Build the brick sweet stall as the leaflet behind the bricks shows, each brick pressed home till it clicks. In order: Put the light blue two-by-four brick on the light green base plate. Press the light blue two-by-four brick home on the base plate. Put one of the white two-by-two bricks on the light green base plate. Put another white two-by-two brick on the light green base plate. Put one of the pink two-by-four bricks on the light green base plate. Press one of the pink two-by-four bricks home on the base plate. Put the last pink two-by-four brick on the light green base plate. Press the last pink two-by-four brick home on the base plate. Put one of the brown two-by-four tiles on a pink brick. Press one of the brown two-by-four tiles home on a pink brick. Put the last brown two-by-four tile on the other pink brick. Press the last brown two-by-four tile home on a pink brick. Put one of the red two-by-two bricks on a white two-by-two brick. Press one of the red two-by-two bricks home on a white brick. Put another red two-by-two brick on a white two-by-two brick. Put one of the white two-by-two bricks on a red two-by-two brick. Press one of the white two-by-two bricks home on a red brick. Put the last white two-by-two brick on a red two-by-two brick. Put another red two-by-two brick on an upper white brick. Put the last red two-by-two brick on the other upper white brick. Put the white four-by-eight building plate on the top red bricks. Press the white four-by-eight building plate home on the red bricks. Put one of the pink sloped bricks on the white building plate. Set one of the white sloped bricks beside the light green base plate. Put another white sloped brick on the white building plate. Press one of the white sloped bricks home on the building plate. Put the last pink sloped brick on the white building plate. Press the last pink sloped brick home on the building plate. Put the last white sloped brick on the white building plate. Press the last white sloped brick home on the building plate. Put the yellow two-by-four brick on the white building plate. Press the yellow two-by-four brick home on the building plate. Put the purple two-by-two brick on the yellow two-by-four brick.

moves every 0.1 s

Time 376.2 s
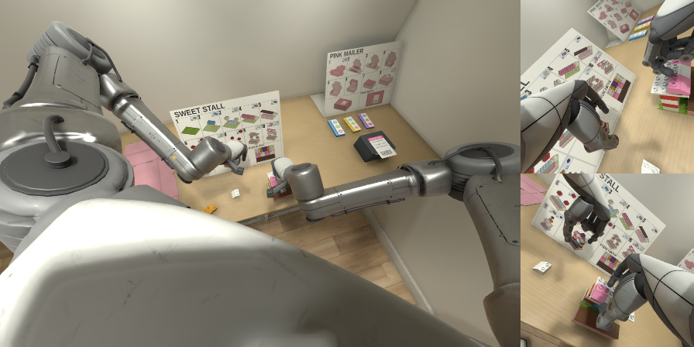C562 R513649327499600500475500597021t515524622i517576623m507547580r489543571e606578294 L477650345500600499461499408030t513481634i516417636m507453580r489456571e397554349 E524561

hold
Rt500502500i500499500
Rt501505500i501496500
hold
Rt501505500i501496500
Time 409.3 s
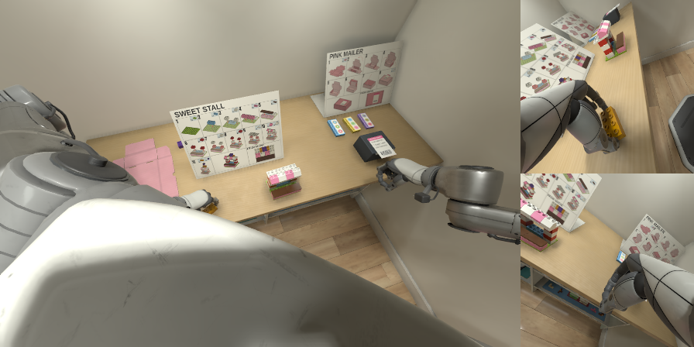C562 R603640320500600500475500597000t519546622i519559623m507547573r489545566e649540234 L444675307500600500430500429037t513486634i517413636m507453573r489456564e370568323 E524561

L501482500t502469494m500500497r500499497
L507473503500502500500t502469494m500500497
L515468506500503500500t502469494m500499498r500499498
L528469513501505500500t502469494m500499498r500498499e508487513
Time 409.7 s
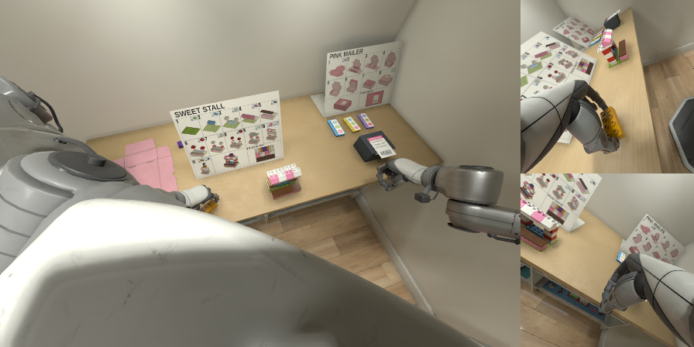C562 R603640320500600500475500597000t519546622i519559623m507547573r489545566e649540234 L447666308500600500428500431037t513486634i517413636m507453569r489455561e368561323 E524561

L538473518500507500500t502469494m500499499e517493522
L545477521500509500500t503469494m500499499
L547480521500509500500t503469494
L547481521500508499500t503469494
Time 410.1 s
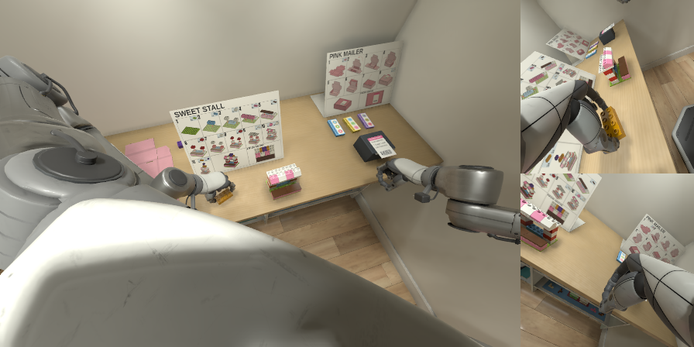C562 R603641320500600500475500597000t519546622i519559623m507547573r489545566e649540234 L464656316499600500421499439037t513486634i517413636m507451568r489453560e376560332 E524561

L547480521500508499500t503469494e533496532
L547480522501509500500t503469494e537492534
L548480522501509500500t503469494e541488534
L548481521500509500500t503469494
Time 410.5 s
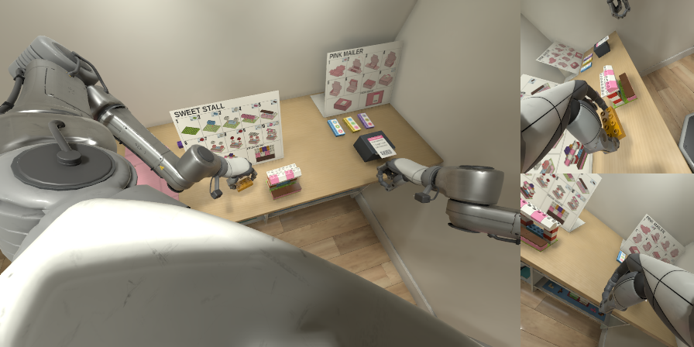C562 R602640319500600500475500597000t519546622i519559623m507547573r489545566e649540234 L483648325500600500414499449038t513486634i517413636m507451568r489453560e390557346 E524561

L548481522500509499500t503469494
L547481522501508499500t503469494
L546481521501508500500t503469494e544478523
L545483521500508500500t503469494e545476521
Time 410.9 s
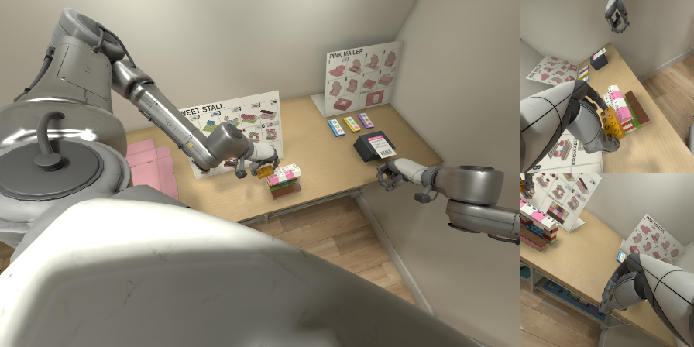C562 R602640319500600500475500597000t519546622i519559623m507547573r489545566e649540234 L503641335500600500408499460038t513486634i517413636m507451568r489453560e408550356 E524561

L543488520500508500500t503469494
L534500516500506499500t503469494
L523512511501505499500t503469494
L511519506t503469494
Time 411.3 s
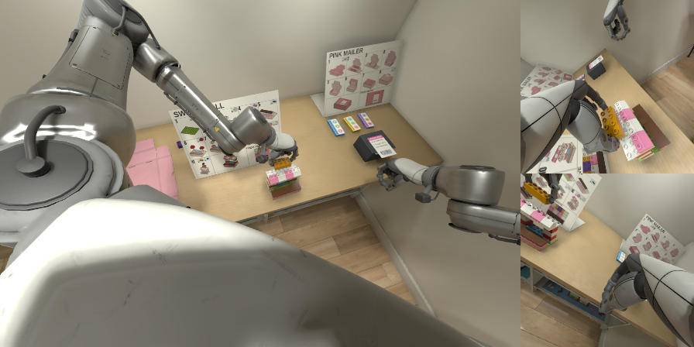C562 R602640319500600500475500597000t519546622i519559623m507547573r489545566e648540234 L517640342499600499405499469038t513486634i517413636m507451568r489453560e421546361 E524561

L503518502t503469494
L499511499t503469494
Lt503469494
L499500499500500500500t503469494
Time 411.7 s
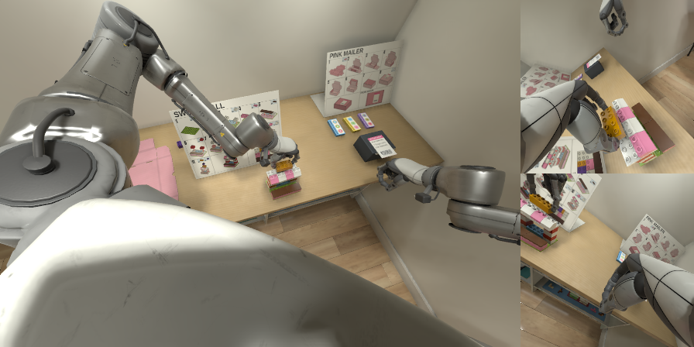C562 R602640319500600500475500597000t519546622i519559623m507547573r489545566e648540234 L519645342500600500405500470038t513486634i517413636m507451568r489453560e423551361 E524561

Lt504469494
Rt500501499 Lt504469494
L499499499t504469494
Lt504469494
Rt500502500 L498499499t504469494
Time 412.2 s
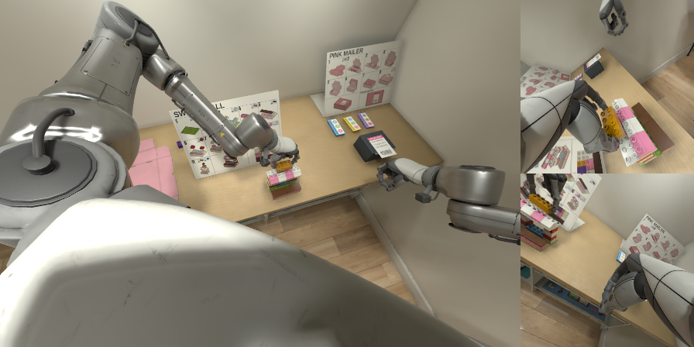C562 R602640319500600500475500597000t519545622i519559623m507547573r489545566e648540234 L519645342500600500405500470038t513486634i517413636m507451568r489453560e423551361 E524561

L498499499t504469494
Lt504469494
L499499499t504469494
Lt504469494
Lt504469494
L499501501500499500500t504469494
L499503503500496499500t504469494
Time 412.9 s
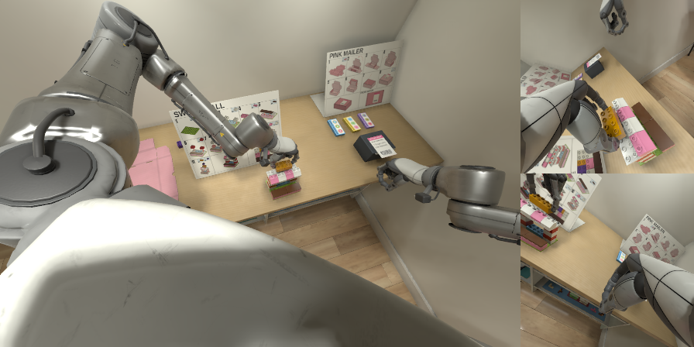C562 R602640319500600500475500597000t519546622i519559623m507547573r489545566e648540234 L518646343500600500405499469038t513486634i517413636m507451568r489453560e422551361 E524561

L499507504500496499500t504469494
L499511502t504469494e503508500
L500512498501499500500t504469494e505508501
L501509495t504469494e505511500
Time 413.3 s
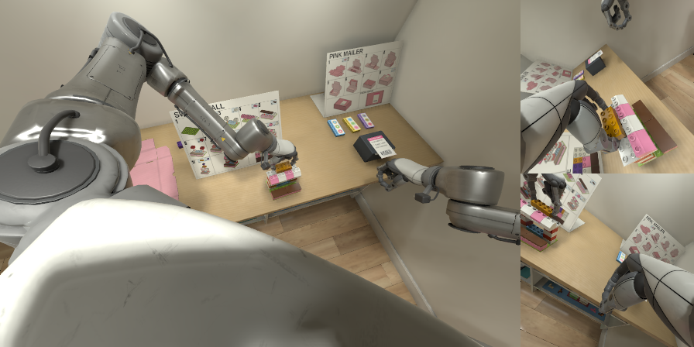C562 R602640319500600500475500597000t519546622i519559623m507547573r489545566e648540234 L519651343500600500406500466038t513486634i517413636m507451568r489453560e423555361 E524561

L500507495t504469494
L500504497t504469494
L499502498t504469494
L498501498t504469494
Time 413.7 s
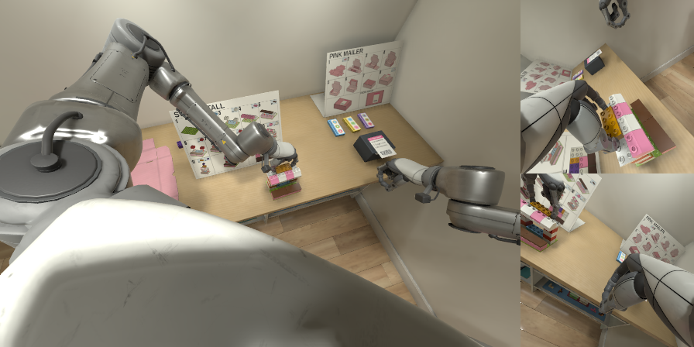C562 R602640319500600500475500597000t519546622i519559623m507547573r489545566e649540234 L519652342500600501406500466037t513486634i517412636m507451568r489453560e423557361 E524561

Rt500502499 L497501498t504469494
L496501498
L495501498
L495501498
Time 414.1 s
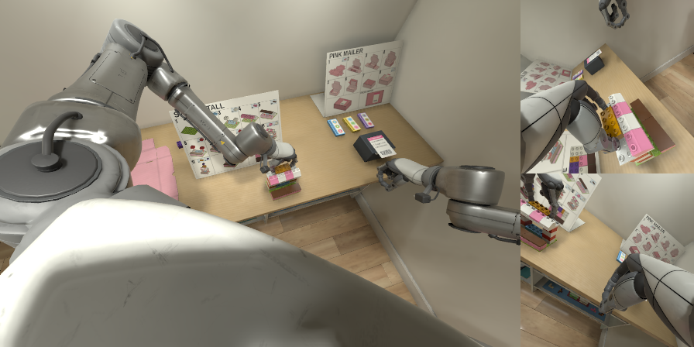C562 R602640319500600500475500597000t519546622i519559623m507547573r489545566e648540234 L518652342500600500406500466037t513486634i517412636m507451568r489453560e422557360 E524561

L496502499
Rt500503499 L498502499
L499504500
L499505499
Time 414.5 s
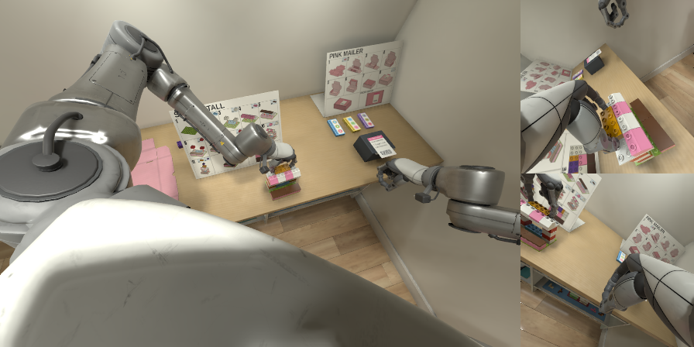C562 R602640319500600500475500597000t519546622i519559623m507547573r489545566e648540234 L518652342500600501406500466037t513486634i517413636m507451568r489453560e422558360 E524561

L499504499
L499502500
L499501500t502484498i500515498
Lt500499500i500500501
Lt500501500i500499500
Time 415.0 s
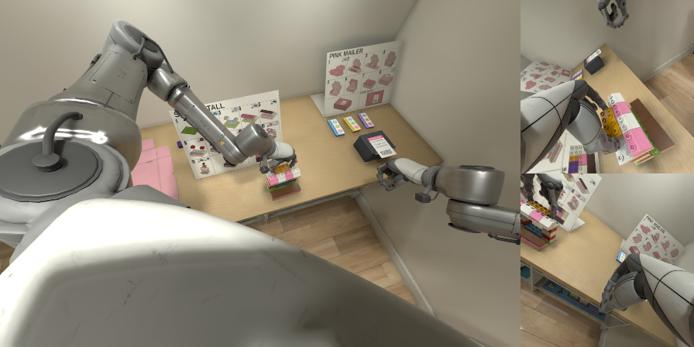C562 R602640319500600500475500597000t519546622i519559623m507547573r489545566e648540234 L518652342500600500406500466040t512487634i517411636m507451568r489453560e422558360 E524561

hold
Lt500501500i500500499
Rt500502499 Li500499500
Lt499503500i500496500
Lt499504500i500496500
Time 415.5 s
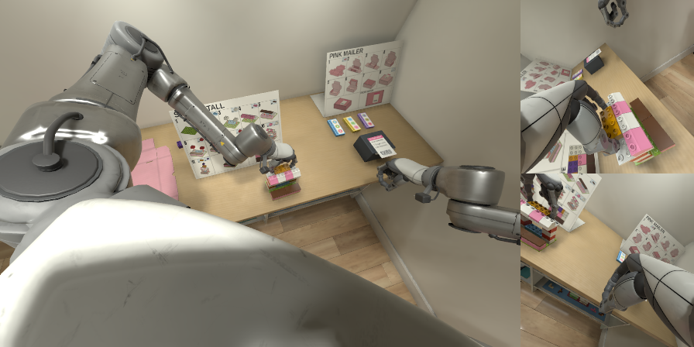C562 R602640319500600500475500597000t519546622i519559623m507547573r489545566e648540234 L518653342500600500406500466043t512489634i517409636m507451568r489453560e422558360 E524561

Lt499503500m500500501
Lt500501500i500499500m500501506r500502505
L499496499m500502508
L499491499m500502508r500501506
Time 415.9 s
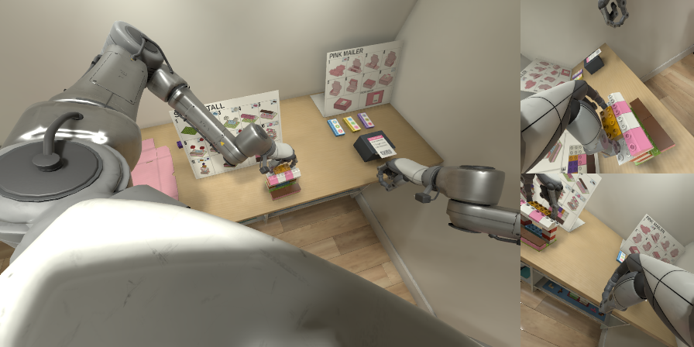C562 R602640319500600500475500597000t519546622i519559623m507547573r489545566e648540234 L518652342500600500406500466046t512492634i517406636m507453573r489455564e422558360 E524561

L499486499m500500506r500501506
L499484499m500500504r500501505
L500487499m500499503r500502504
hold
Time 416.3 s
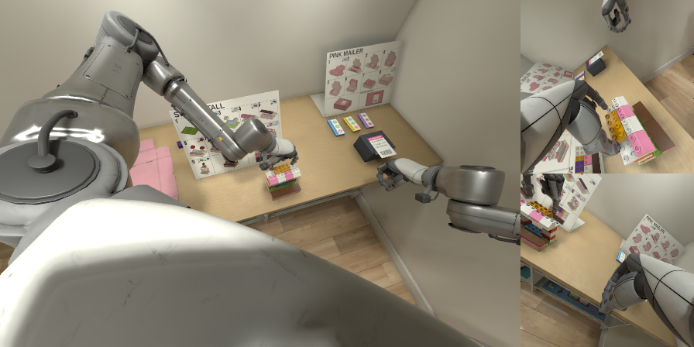C562 R602640319500600500475500597000t519546622i519559623m507547573r489545566e648540234 L518647342500600500406500466046t512492634i517406636m507453579r489456570e421554360 E524561

hold
L499499500
Lt500498500i499503500
Lt500497500i499504500
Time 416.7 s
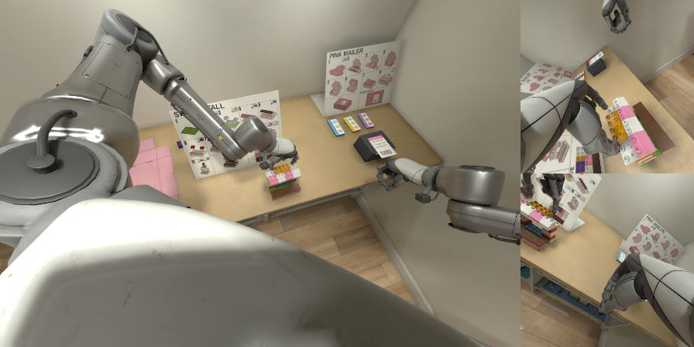C562 R602640319500600500475500597000t519546622i519559623m507547573r489545566e648540234 L518646342500600500406500466045t512491634i517407636m507453580r489457571e421553360 E524561

Li500504500
Lt500497500i500504500
Li500504500
Lt500498500i500505500
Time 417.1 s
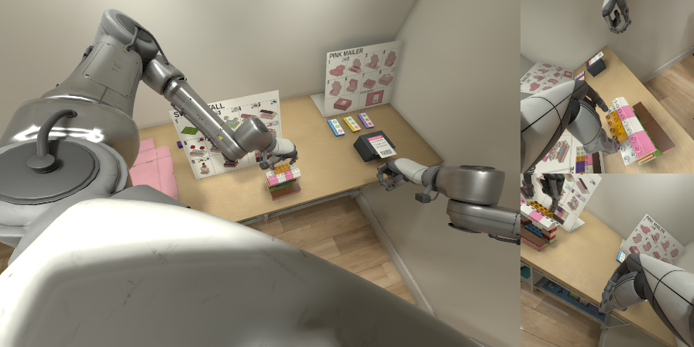C562 R602640319500600500475500597000t519546622i519559623m507547573r489545566e648540234 L518646342500600500406500466039t512488634i516413636m507453580r489457571e421553360 E524561

Lt500498500i500505500
Lt500498500i500505500
Lt500498500i500505500
Lt500498500i500506500
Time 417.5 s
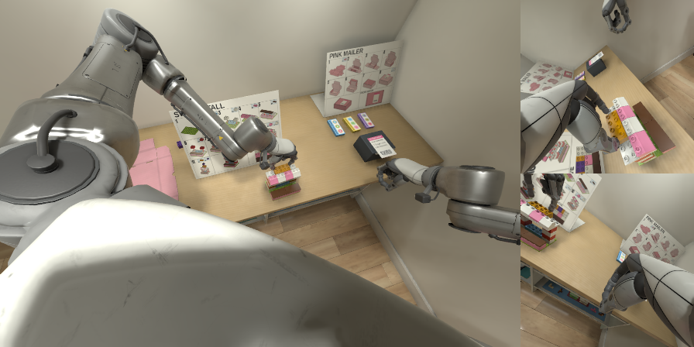C562 R602640319500600500475500597000t519546622i519559623m507547573r489545566e648540234 L518646342500600500406500466034t513486634i516419636m507453580r489457571e421553360 E524561

Lt500498500i500506500
Lt500497500i500506500
Lt501496500i500506500
Lt501496500i500506500
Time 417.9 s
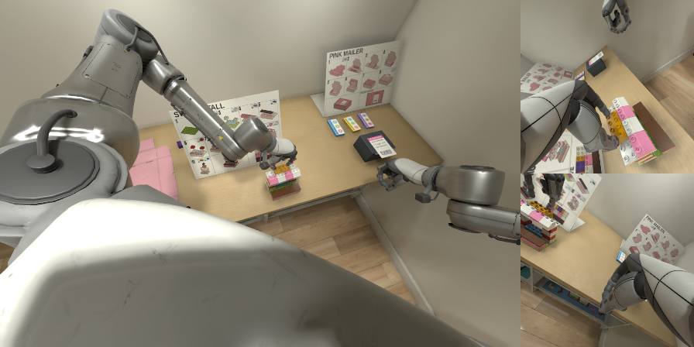C562 R602640319500600500475500597000t519546622i519559623m507547573r489545566e648540234 L518646342500600500406500466027t513482634i516426636m507453580r489457571e421553360 E524561

Lt501495500i500506500
Lt501495500i500506500
Lt501495500i501506500
Lt501495500i501507500
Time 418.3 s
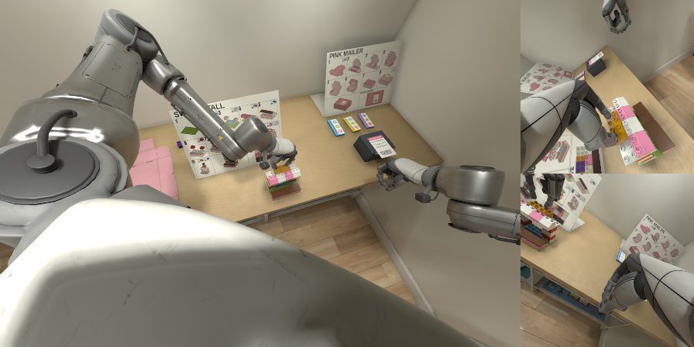C562 R602640319500600500475500597000t519546622i519559623m507547573r489545566e648540234 L518646342500600500406500466018t514477634i517433636m507453580r489457571e421553360 E524561

Lt501495500i501507500
Lt501495500i500506500
Lt501495500i500507500
Lt501495500i501507499
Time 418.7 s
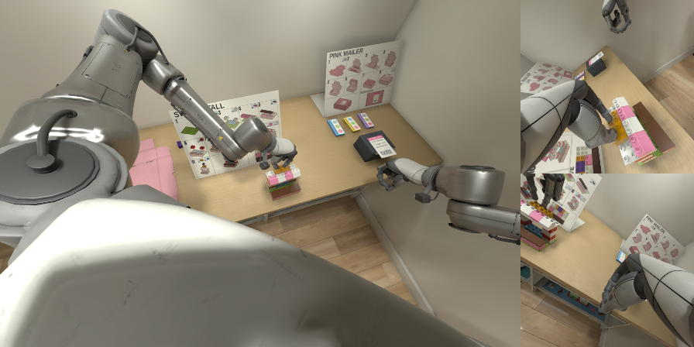C562 R602640319500600500475500597000t519546622i519559623m507547573r489545566e648540234 L518646342500600500406500466008t515471634i517441636m507453580r489457571e421553360 E524561

Lt501495500
Lt501495500
Lt501495500
Lt501495500
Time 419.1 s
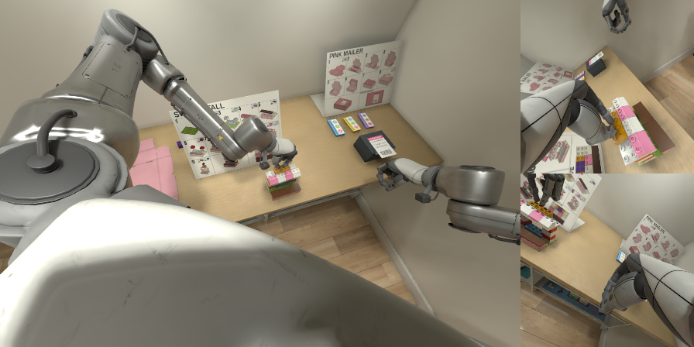C562 R602640319500600500475500597000t519546622i519559623m507547573r489545566e648540234 L518646342500600500406500466000t516465634i518445635m507453580r489457571e421553360 E524561

Lt501495500
Lt501495500
Lt501495500
Lt501495500
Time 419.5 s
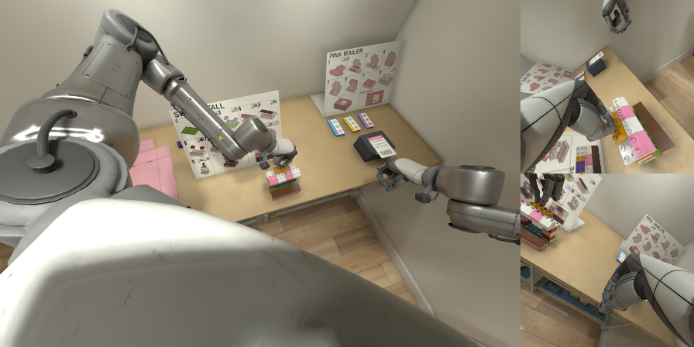C562 R602640319500600500475500597000t519546622i519559623m507547573r489545566e648540234 L518646342500600500406500466000t517460634i518445635m507453580r489457571e421553360 E524561

L499501499t501495500
L499505499t501495500
L499509499t500496499i500503499e504506500
L498512498t500495498i500505498m500500498r500499498e503508500
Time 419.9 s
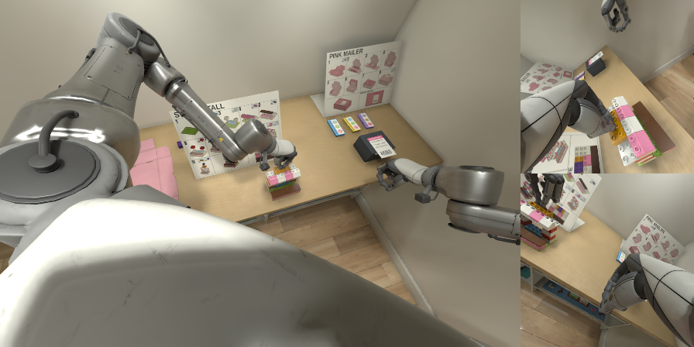C562 R602641319500600500475500597000t519546622i519559623m507547573r489545566e648541234 L518649342501600501406501466000t517458635i518445635m507453580r489457571e422555361 E524561

L497516497t501490496i501509497m500500496r500500497
L497519497t502480492i504520492r500500497
L497518496t503471487i506530485m500500497r500500497
Lt503472487m500500497r500500497
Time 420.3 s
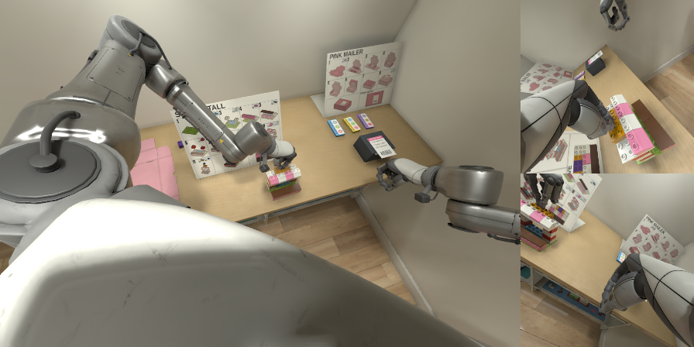C561 R603640320500600500475500597000t519546622i519559623m507547573r489545566e649540235 L518649342500600502406501466000t518454633i518445636m507452576r489456567e423556361 E524561

L499518497t503473488m500500497r500500497
Lt503474488m500500497r500499497
L500512498t503474488m500500497r500499497
L501502499t503473488m500500497r500499497
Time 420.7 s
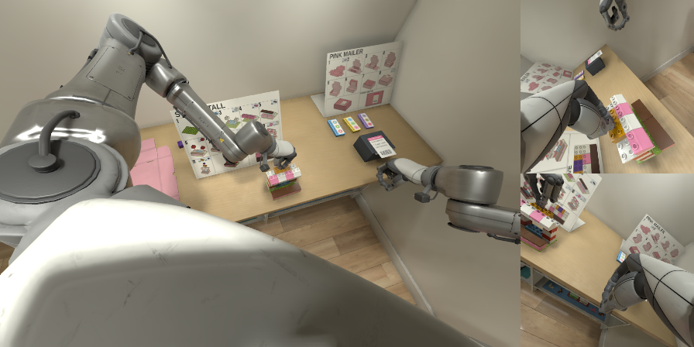C561 R603640320500600500475500597000t519546622i519559623m507547573r489545566e649540235 L518649342500600501406500466000t518454633i518445635m507452572r489456563e423555361 E524561

L501497500t503473488m500500497r500499497
Lt503473487m500500497
L499497499t503472487m500499498r500499499
Lt503473487i506529485m500499498r500499499
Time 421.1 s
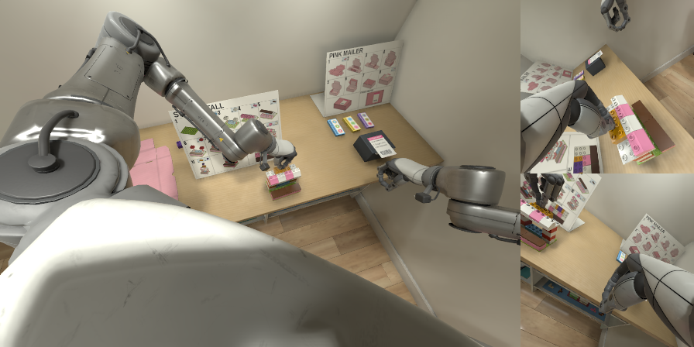C562 R602640319500600500475500597000t519546622i519559623m507547573r489545566e648540234 L518648342500600500406500466000t518455634i518445635m507452568r489454561e422555360 E524561

Lt503473487
Lt503473487
Lt503472487
L499495499t503472487
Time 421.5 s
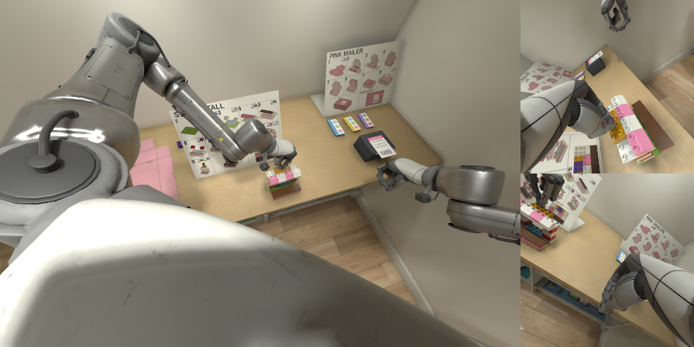C562 R602640319500600500475500597000t519546622i519559623m507547573r489545566e648540234 L518648342500600500406500466000t518455634i518445635m507451567r489454560e422555360 E524561

L499486499t505477489i505526487m500499499r500499499
L498474500t504482491i504520490m500499500r500499500e501474502
L496463502t500500497i501501498m500501505r500501504
L488459509501502501500t497521500i499479502m500502511r500503508
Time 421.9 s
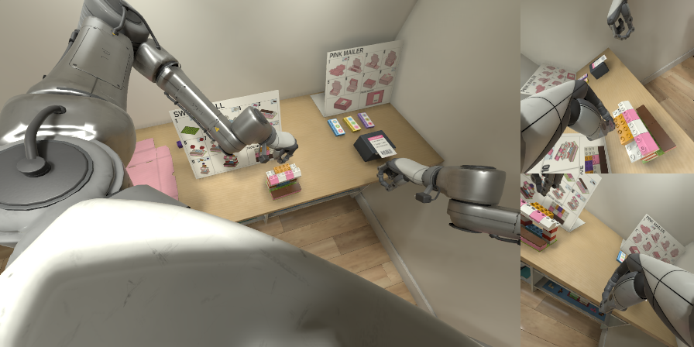C562 R602640319500600500475500597000t519546622i519559623m507547573r489545566e648540234 L517636342500600501406501466000t517457633i518445635m507452570r489454562e420545361 E524561

L477461520501507501500t496526501i498469502m500501509r500502507
L467470531500511500500t496525501i498473501m500501507r500501506
L461481538500514500500t498513500m500501504r500501505
L459490541499516500500t499504500m500501503
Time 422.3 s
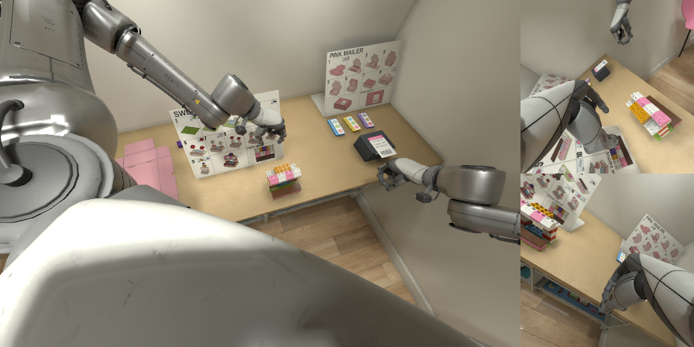C562 R602640319500600500475500597000t519546622i519559623m507547573r489545566e649540234 L504626356500600502402500482031t513482634i516416636m507453579r489456570e408527354 E524561

L460496543499518500500
Rt500501500 L461497544499517500500i500501500
L463495545499514501500t500499500e515468498
Rt500501499 L466488546498509501500e511480499
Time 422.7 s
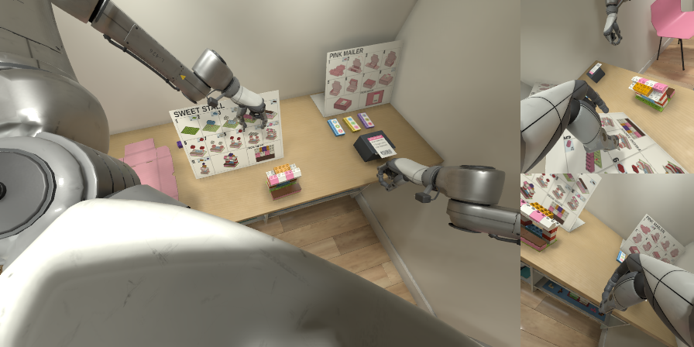C562 R602640319500600500475500597000t519546622i519559623m507547573r489545566e648540234 L488624374501600500400501504031t513482634i516416636m507453580r489457571e407514350 E524561

L469481545497503502500e503489498
L476473541497495502500e499491496
L487466534498487501500t500499500i500501499e497488494
Rt500502500 L497463526498482500500e496486492
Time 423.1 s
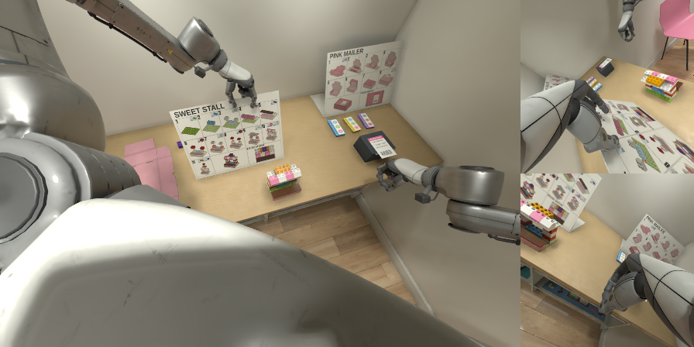C562 R602640319500600500475500597000t519545622i519559623m507547573r489545566e649540233 L480613390501600496400500494030t513482634i517417635m507453580r489457571e406509347 E524561

L504464518499480500500e497486492
L504465513499480500500e496486491
L500465511499480500500e494487490
L487466511498482500500e486490486
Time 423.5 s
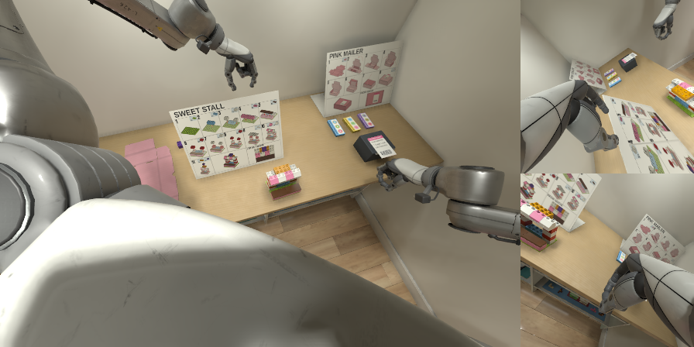C562 R602640319500600500475500597000t519545622i519559623m507547573r489545566e648540234 L481598396502600495406500466029t513481634i517418635m507453580r489457571e402502343 E524561

L470468509498485499500e476496482
L455474506498491499500e465506478
L446483502498498499500e461517478
L441493499498504500500e461527480
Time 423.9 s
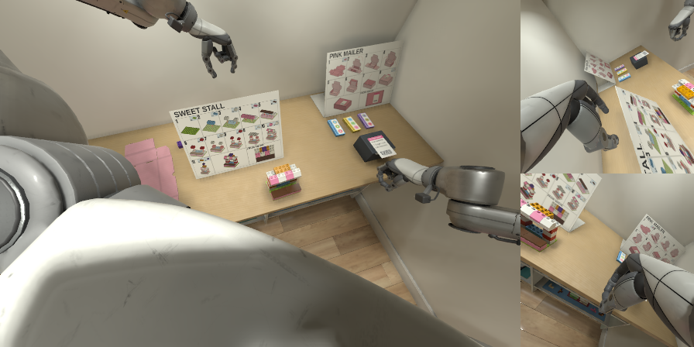C562 R602640319500600500475500597000t519545622i519559623m507547573r489545566e649540234 L463589398504600493410501457029t513481634i516418635m507453580r489457571e389504334 E524561

L440500497498508500500e466528482
Rt500502499 L441505496498510500500e472527484
L443509494499510500500e478524486
L445515494499509500500e483519488
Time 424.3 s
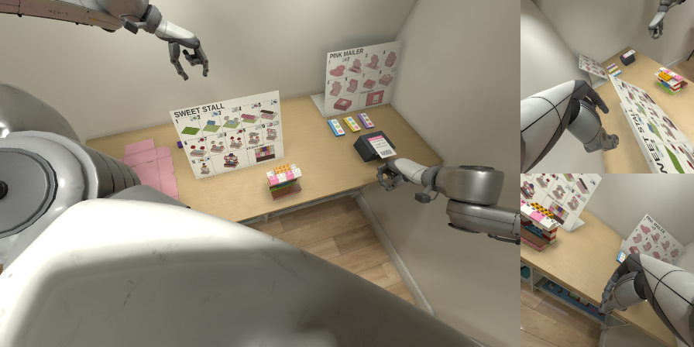C562 R603640319500600500475500597000t519546622i519559623m507547573r489545566e649540234 L439592397503600491405500469029t513481634i516418635m507453580r489457571e375515325 E524561

L447522493499508500500
L451529494500506500500
L456536495501504501500
L461542495
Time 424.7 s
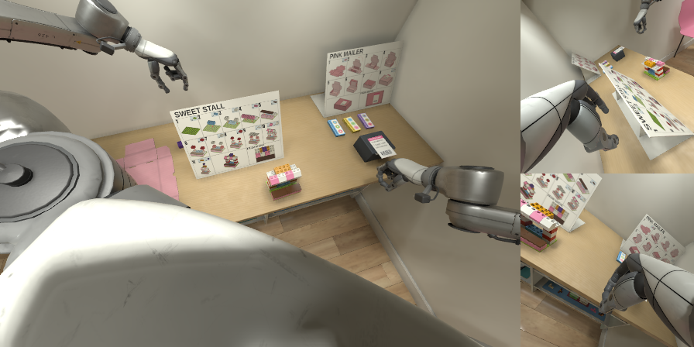C562 R603640319500600500475500597000t519546622i519559623m507547573r489545566e649540234 L419605395503600491403500476029t513481634i516418635m507453580r489457571e371520322 E524561

Rt500503499 L465546495502500501500
L469548495502498501500
L474550495502496501500
L478552495503495501500
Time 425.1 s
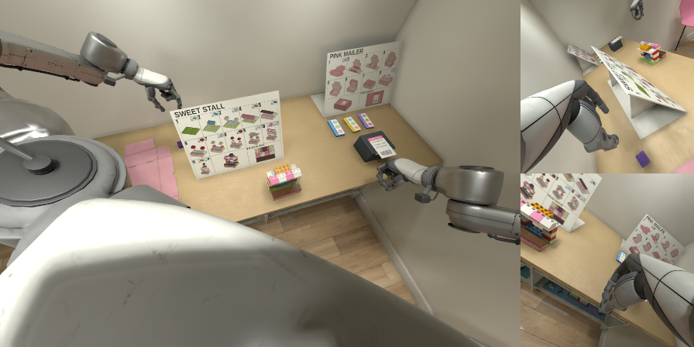C562 R603640319500600500475500597000t519546622i519559623m507547573r489545566e649540234 L407626394502600493404500473029t513481634i516418635m507453580r489457571e370526323 E524561

L481554496503495502500
L483554496503495502500
L486554496503494501500
L489550496503494501500
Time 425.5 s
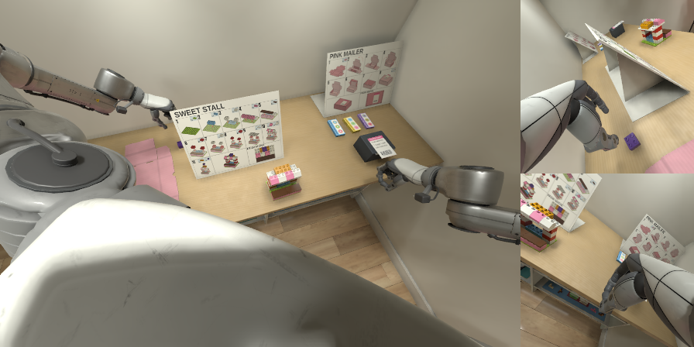C562 R603640319500600500475500597000t519546622i519559623m507547573r489545566e649540234 L399648393502600496406500466029t513481634i516418635m507453580r489457571e371536327 E524561

L492544497503494501500
L494536497503495502500
Rt500502499 L496529497502495502500
L499519498502497501500
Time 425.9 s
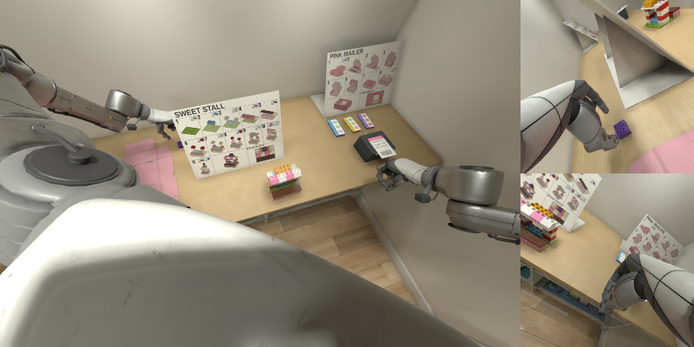C562 R603640319500600500475500597000t519546622i519559623m507547573r489545566e649540234 L397663392500600498409499459029t513481634i516418635m507453580r489457571e372547329 E524561

L500509499
hold
hold
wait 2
L501498499
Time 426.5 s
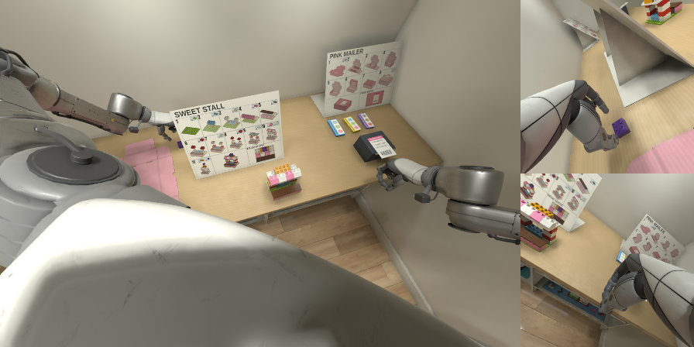C562 R603640319500600500475500597000t519546622i519559623m507547573r489545566e649540234 L397665392500600500409500459029t513481634i516418635m507453580r489457571e372548329 E524561

L503498499
hold
L502498499
hold
hold
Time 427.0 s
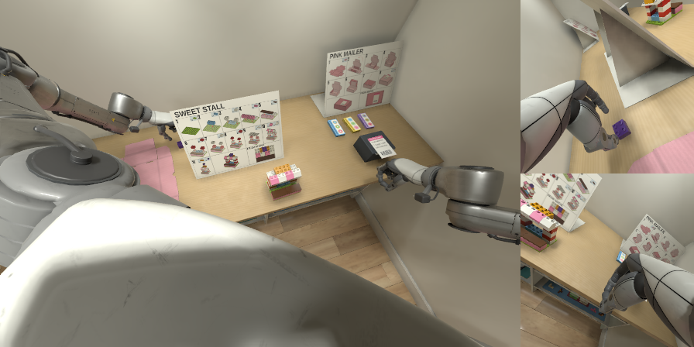C562 R603640319500600500475500597000t519546622i519559623m507547573r489545566e649540234 L397664392500600500409500459029t513481634i516418635m507453580r489457571e372548329 E524561

L500505499500499500500
L500512499
L501517498
L501519498
